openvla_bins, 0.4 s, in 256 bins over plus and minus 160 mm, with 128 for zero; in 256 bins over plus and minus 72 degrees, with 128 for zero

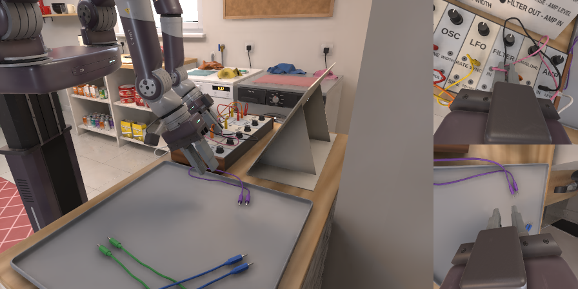R -23 52 671, 51 82 26, 78 -31 -55, 26. L 4 -55 963, 63 77 12, -33 40 -85, 10. Base. Camera 1286, -3 -91 -42

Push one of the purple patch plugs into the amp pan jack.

164 149 124 126 105 153 71 127 128 128 128 128 128 1 128 128 128
